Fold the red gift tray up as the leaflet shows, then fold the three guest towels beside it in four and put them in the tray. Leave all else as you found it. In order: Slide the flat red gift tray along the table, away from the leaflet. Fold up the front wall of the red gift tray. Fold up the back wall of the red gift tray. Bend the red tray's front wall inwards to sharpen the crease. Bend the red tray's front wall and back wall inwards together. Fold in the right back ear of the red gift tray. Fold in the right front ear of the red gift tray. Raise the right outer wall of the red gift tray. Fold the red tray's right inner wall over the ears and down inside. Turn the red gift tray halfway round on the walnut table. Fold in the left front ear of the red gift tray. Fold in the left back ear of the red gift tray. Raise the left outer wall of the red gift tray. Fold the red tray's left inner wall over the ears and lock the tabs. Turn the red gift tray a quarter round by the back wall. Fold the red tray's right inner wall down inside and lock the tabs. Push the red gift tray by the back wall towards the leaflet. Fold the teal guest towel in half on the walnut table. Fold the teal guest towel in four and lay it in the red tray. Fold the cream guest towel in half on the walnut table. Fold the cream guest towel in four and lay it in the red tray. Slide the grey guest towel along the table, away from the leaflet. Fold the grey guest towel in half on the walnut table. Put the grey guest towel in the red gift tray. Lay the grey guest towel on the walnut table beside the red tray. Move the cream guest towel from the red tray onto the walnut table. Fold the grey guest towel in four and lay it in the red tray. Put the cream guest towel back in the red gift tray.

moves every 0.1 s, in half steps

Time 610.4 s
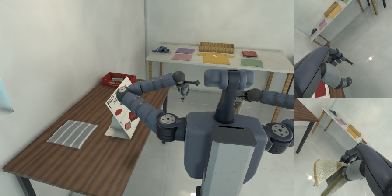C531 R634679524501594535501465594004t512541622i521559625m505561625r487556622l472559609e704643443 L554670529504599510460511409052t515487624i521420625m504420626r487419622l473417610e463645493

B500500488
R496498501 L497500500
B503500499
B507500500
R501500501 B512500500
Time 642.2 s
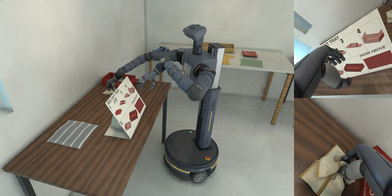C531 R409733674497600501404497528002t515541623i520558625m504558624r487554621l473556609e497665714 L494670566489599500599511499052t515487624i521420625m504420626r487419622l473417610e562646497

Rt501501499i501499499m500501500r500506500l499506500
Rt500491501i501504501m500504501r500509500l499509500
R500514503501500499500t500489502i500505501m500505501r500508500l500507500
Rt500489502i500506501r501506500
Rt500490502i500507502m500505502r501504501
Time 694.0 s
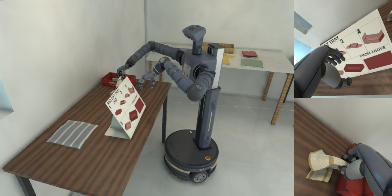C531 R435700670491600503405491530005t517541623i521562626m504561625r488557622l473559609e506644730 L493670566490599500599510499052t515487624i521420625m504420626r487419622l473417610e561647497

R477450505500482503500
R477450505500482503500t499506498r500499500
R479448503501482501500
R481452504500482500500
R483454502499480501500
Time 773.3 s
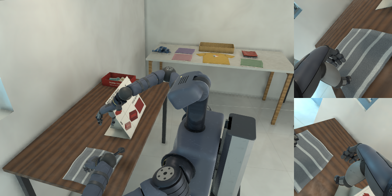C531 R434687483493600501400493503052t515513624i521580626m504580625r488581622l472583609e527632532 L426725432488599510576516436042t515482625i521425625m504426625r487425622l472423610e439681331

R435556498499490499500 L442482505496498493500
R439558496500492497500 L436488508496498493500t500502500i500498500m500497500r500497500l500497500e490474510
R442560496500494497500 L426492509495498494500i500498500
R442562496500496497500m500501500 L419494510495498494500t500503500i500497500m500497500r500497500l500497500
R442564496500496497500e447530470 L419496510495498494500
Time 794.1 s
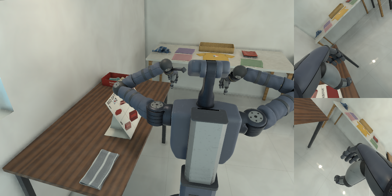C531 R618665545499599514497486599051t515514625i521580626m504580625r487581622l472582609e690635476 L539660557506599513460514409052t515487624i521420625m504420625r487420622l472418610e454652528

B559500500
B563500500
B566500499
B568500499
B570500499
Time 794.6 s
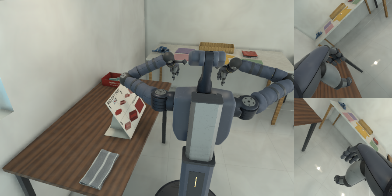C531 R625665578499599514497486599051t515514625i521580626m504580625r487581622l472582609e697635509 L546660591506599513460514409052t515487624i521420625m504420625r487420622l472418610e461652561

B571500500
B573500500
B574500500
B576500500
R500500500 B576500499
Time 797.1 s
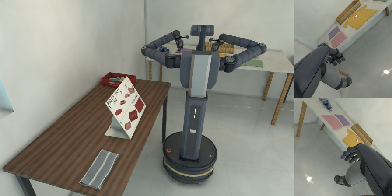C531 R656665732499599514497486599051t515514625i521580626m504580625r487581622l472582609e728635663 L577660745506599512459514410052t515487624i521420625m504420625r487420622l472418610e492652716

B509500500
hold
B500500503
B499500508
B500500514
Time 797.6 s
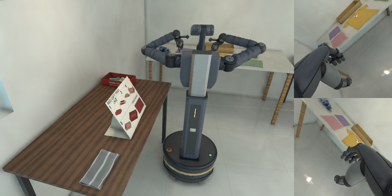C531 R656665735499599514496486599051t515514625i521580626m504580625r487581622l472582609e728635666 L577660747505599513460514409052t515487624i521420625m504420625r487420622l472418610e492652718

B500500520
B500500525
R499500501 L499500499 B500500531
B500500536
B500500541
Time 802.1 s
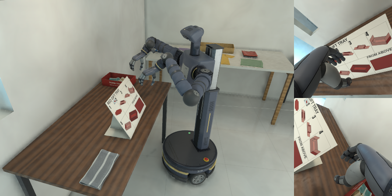C531 R473665636487599494411486457051t515514625i521580626m504580625r487581622l472582609e507635730 L494660559486599500599514500052t515487624i521420625m504420625r487420622l472418610e556652494

hold
R480508537501508499500t500499500i500501500m500501500r500501500l500501500
R459518571500518497500t500498500
R450522587500522497500i500501500l500501500
R453522587502520496500i500501500m500501500r500501500l500501500
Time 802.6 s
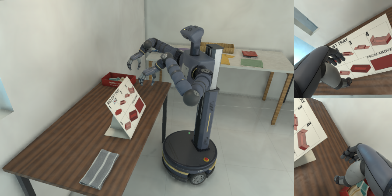C531 R467668648488599495407487466053t515513625i521581625m504581625r487581622l472583609e512640737 L494660559486599500599514500052t515487624i521420625m504420625r487420622l472418610e556652494

R454522583502520496500i500501500
R455522578502522496500t500499500i500502500r500501500l500501500
R455524575502522496500i500501500e529514525
R456524573501520499500i500501500m500501500r500501500l500501500e526510519
R456524571501520499500
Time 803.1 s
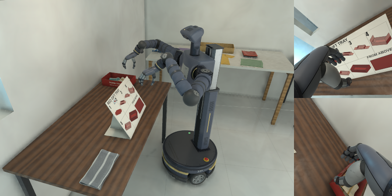C531 R454674670491600498402491484055t514512625i521582625m504582625r487582622l472585609e520645745 L494660559486599500599514500052t515487624i521420625m504420625r487420622l472418610e556652494

R459524568502520496500
R462526565500518497500
R462526562501516499500
R462528562501516499500
R462526559500514500500
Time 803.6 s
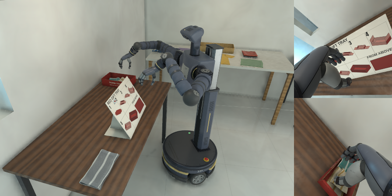C531 R444681687494600500400494501056t514512625i521582625m504582625r487583622l472585609e524649748 L494660559486599500599514500052t515487624i521420625m504420625r487420622l472418610e556652494

R464528558500514500500
R465528557500514500500 L501500499
R465530557500514500500
R465530554500514500500e499500499
R467530553501514499500
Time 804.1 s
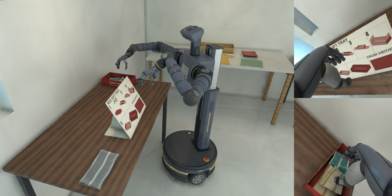C531 R434690703495600500401495514056t514512625i521582625m504582625r487583622l472585609e525651748 L494660559486599500599514500052t515487624i521420625m504420625r487420622l472418610e556652494

R469528548500514500500
R470532547500514500500
R470534547499514499500
R470534544500512497500
R474532540501512499500
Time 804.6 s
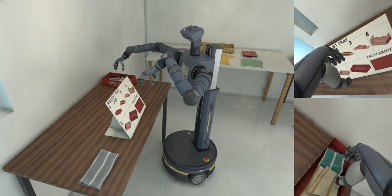C531 R426698716497600500403497526056t514512625i521582625m504582625r487583622l472585609e523652747 L494660559486599500599514500052t515487624i521420625m504420625r487420622l472418610e556652494

R485520522
hold
hold
hold
R500498500500502500500
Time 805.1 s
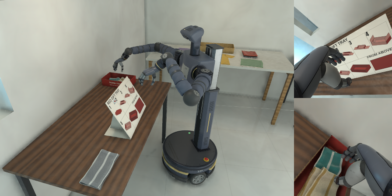C531 R424701718497600501404497529056t514512625i521582625m504582625r487583622l472585609e522653747 L494660559486599500599514500052t515487624i521420625m504420625r487420622l472418610e556652494

hold
R490502504500500503500t501503500i500498500m500499500r500498500l501497500
R473510509503500509500t501511499i500494500m500497500
R461516511504502510500t500504500i500495500m500495500r500495500l500496500
R460520513504502510500t500508499i500495500l500497500
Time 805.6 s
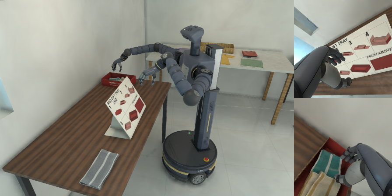C531 R419702720492600502405492530045t515518624i521578626m504580625r487580622l473582609e520653745 L494660559486599500599514500052t515487624i521420625m504420625r487420622l472418610e556652494

R461520511504502513500t500501500i500497500m500497500
R464522511504502513500t500504500i500497500r500496500l500496500
R467522509504502513500t501511498i500493499m500496499r500494500l500494500
R471524507504502513500t500502500i500497500m500495500l500496500e488504492
R476524506504502513500t500502500i500495500m500495500r500494500l500496500
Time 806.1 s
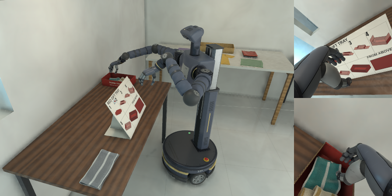C531 R409708723482598506407481531031t516527623i521571625m504574625r487573622l473575609e516656742 L494660559486599500599514500052t515487624i521420625m504420625r487420622l472418610e556652494

R477524505505502512500t499498501m500496500l500496500 L500500500
R481530504505502512500t500502501i500495500m500495500r500495500l500496500
R483532502504500513500t500503500m500495500l500496500
R484536504505500514500t500504500i500495500m500495500r500495500l500495500
R486536502505500514500t500504500m500495500l500495500
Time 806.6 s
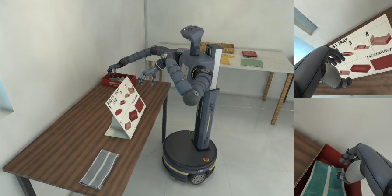C531 R403716724471595510410469531024t515527624i521566625m504567625r487566622l472569609e513659740 L494660559486599500599514500052t515487624i521420625m504420625r487420622l472418610e556652494

R487538501504500513500t500504500i500495500m500495500r500495500l500494500
R490536501504500513500t500504500m500495500
R492532500504500513500t500504500i500496500m500495500r500495500l500495500
R493526501504500513500t499504500i500497500
R494522503503500509500t500507498i500496499m500498499
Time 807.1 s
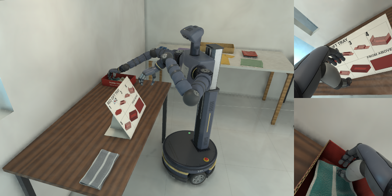C531 R400725724460590513414457529011t515533624i521559625m504559625r487559622l472562610e512665738 L494660559486599500599514500052t515487624i521420625m504420625r487420622l472418610e556652494

R496520501501500504500t500502500i500499500m500499500
R497516500
R497514500501500501500
R499512501
R500512500e496500496
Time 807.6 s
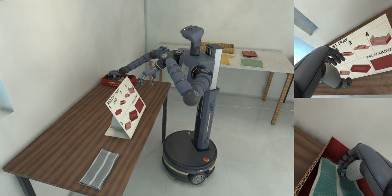C531 R399730725457589514415455529008t515536624i521559625m504558625r487559622l472561609e511668737 L494660559486599500599514500052t515487624i521420625m504420625r487420622l472418610e556652494

R500510500e497498497
R500508500
R500508500t499499500
Rt499498500
R499506501
Rt500497501
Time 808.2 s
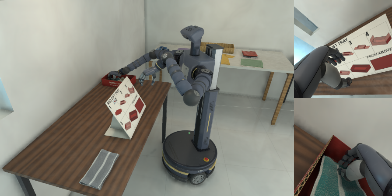C531 R399731725457589514416455529007t515536624i521559625m504558625r487559622l472561609e510668736 L494660559486599500599514500052t515487624i521420625m504420625r487420622l472418610e556652494

Rt500497501
R499500501t500496501i500501500m500501500r500501500l500501500
R500490503t500495501
R501478501t500493501i500503500m500503500r500503500l500503500
R503466500499500496500t499493501
R509454497496498493500t499491501i500504500m500504500r500505500l500505500
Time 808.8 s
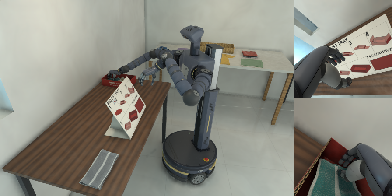C531 R399727725459590514415456529015t515531625i521561625m504561625r487561622l472563610e511666737 L494660559486599500599514500052t515487624i521420625m504420625r487420622l472418610e556652494

R514446495496496490500t500497500i500503500l500503500
R521440494496496490500t500498499i500505500m500505500r500505500l500505500
R526438492498498489500t501500499
R530442488498494489500t500497500i500505500m500505500r500505500l500505500e522466521
R535446484497490491500
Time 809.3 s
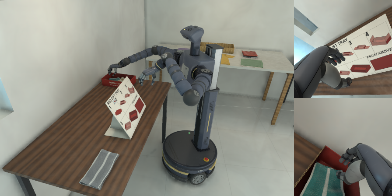C531 R405711723467594510410465527025t515526624i521567625m504567625r487568622l472570610e516658743 L494660559486599500599514500052t515487624i521420625m504420625r487420622l472418610e556652494

R540448479499486493500t500495500i500505500m500505500r500505500l500505500
R548450469499484493500
R554450461497484491500t500495500i500505500m500505500r500505500l500505500
R560452453497484491500
R564452446499484493500t500495500i500505500m500505500r500505500l500505500
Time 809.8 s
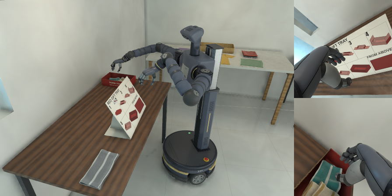C531 R419698714472596504405472515039t514520624i521574625m504574625r487575622l472576610e526654749 L494660559486599500599514500052t515487624i521420625m504420625r487420622l472418610e556652494

R566454442499484493500i500503500
R564456440500484492500t501495500i500505500m500505500r500504500l500504500
R562458440499484490500i500503500
R557462441497482491500t500496500i500504500m500504500r500504500l500504500
R553464443497482494500
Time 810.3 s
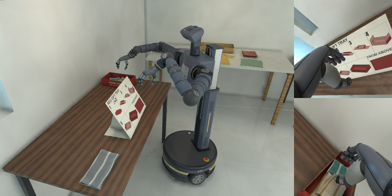C531 R436687698478598500402478500050t515514624i521580625m504580625r487580622l472582610e531652752 L494660559486599500599514500052t515487624i521420625m504420625r487420622l472418610e556652494

R552466441499482496500t500497500i500503500m500502500r500503500l500503500
R549466438502482496500
R548466437502480496500t500497500i500502500m500502500r500502500l501502500e493484496
R546466435500480497500t500498500
R546468435500480497500t500497500i500502500m500503500r500503500l500502500
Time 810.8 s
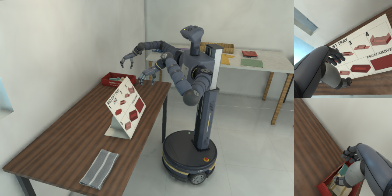C531 R450677681481598497403481483057t515510624i521583625m504583625r487583622l473586610e530649751 L494660559486599500599514500052t515487624i521420625m504420625r487420622l472418610e556652494

R546470432500480497500
R545470431500480497500t500498500i500503500m501503500r500503500l500502500
R544472429500480497500
R541472426500482497500t500498500i500503500m500502500r500502500l500502499
R542474425500482497500
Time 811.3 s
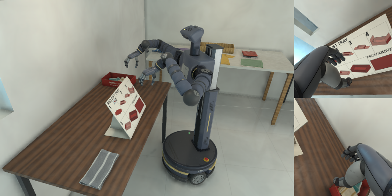C531 R462670662484599495408483466063t515508624i521586626m504586625r487587622l472589609e523645746 L494660559486599500599514500052t515487624i521420625m504420625r487420622l472418610e556652494

R541474424500480497500t500497500i500502500m500502500r500502500l500502499e462468467
R540476422500480497500e460466463
R538478421500480497500t500497500i500502500m500503500r500502500l499505498e458466457
R537482419500480497500m500502500
R528484436500484497500
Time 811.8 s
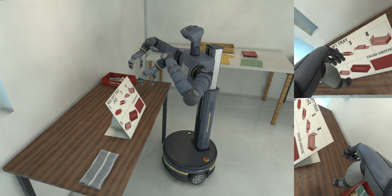C531 R473664641488599493415486449070t515504625i521589626m504589625r487589622l473588610e512637736 L494660559486599500599514500052t515487624i521420625m504420625r487420622l472418610e556652494

R514492468
hold
hold
hold
hold
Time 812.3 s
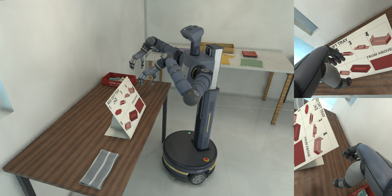C531 R475663637489599492417486446070t515504625i521589626m504590625r487590622l473588609e509635733 L494660559486599500599514500052t515487624i521420625m504420625r487420622l472418610e556652494

R499500499
R497502497
hold
hold
hold
R500498503 B500500501
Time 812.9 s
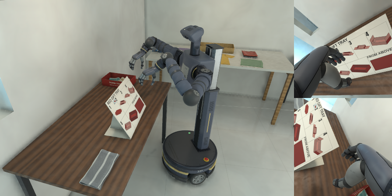C531 R474663637489599492417486446070t515504625i521589626m504590625r487590622l473588609e509636733 L494660559486599500599514500052t515487624i521420625m504420625r487420622l472418610e556652494

B500500505
B500500512
R501500499 L500500500 B500500522
R502500496 B500500531
B500500539
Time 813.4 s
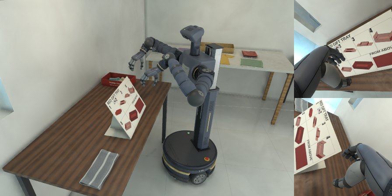C531 R474663630489599492420486442070t515504625i521589626m504590625r487590622l473588609e503636728 L498660554486599499599514506052t515487624i521420625m504420625r487420622l472418610e563652491

R500500497 B500500546
L501500499 B500500553
B500500560
B500500566
B500500571
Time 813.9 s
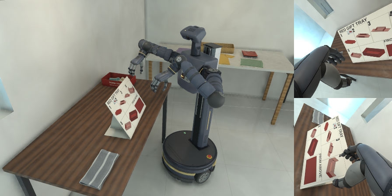C531 R476663605491599490434486426070t515504625i521589626m504590625r487590622l473588609e484636706 L515660535487599496596514526052t515487624i521420625m504420625r487420622l472418610e592652487

R501500499 L501500499 B500500575
B500500578
L503498500 B500500581
B500500583
B500500584
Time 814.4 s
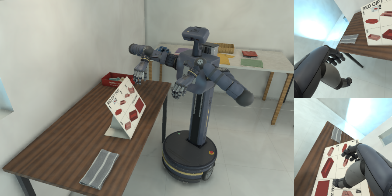C531 R487663570494599488458486410070t515504625i521589626m504590625r487590622l473588609e466636670 L546660515488599493584514553052t515487624i521420625m504420625r487420622l472418610e633652492

B500500583
B500500582
B500500580
B500500576
B500500572
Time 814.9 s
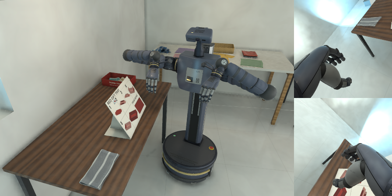C531 R509663540498599487487486402070t515504625i521589626m504590625r487590622l473588609e459636629 L581660505491599490564514575052t515487624i521420625m504420625r487420622l472418610e671652509

B500500567
L499500501 B500500561
B500500554
B500500547
B500500540
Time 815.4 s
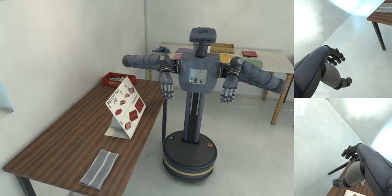C531 R530663523501599486508486401070t515504625i521589626m504590625r487590622l473588609e461636599 L608660504493599488546514588052t515487624i521420625m504420625r487420622l472418610e695652528

L497500500 B500500532
R499500501 B500500523
B500500514
R496500501 B500500506
B503500501
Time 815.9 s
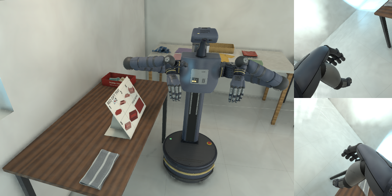C531 R538663518502599487516486402070t515504625i521589626m504590625r487590622l473588609e464636589 L617660506494599487539514591052t515487624i521420625m504420625r487420622l472418610e702652536

B508500500
L499500499 B513500500
B519500500
B525500499
B530500500
